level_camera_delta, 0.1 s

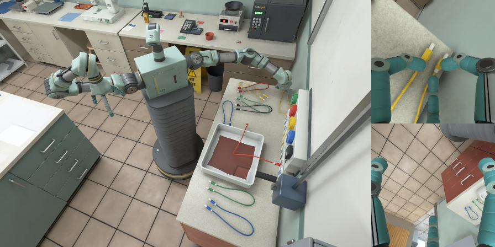R -441 691 684, 0 100 0, 98 0 -18, 142, tips 0 -82 147, 71 41 147, -71 41 147. L 674 1085 1126, 39 82 42, 56 -57 60, 26, tips 0 21 133, 18 -10 133, -18 -10 133. Base. Camera 1132, -6 79 61, 100 8 0

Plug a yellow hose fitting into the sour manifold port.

R500500500 L500506500500500500499t500500500i501499500m500500500 B500500500
